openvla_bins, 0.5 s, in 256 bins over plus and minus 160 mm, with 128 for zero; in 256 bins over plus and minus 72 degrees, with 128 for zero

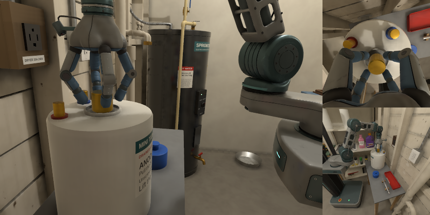R -129 -27 462, -4 96 29, 89 -10 45, 56, tips 0 -38 157, 37 0 157, 0 37 157, -37 0 157. Camera 399, 4 -96 -29

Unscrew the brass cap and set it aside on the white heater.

128 128 128 128 128 128 65 128 135 128 122 128 128 128 122 128 135 128 128
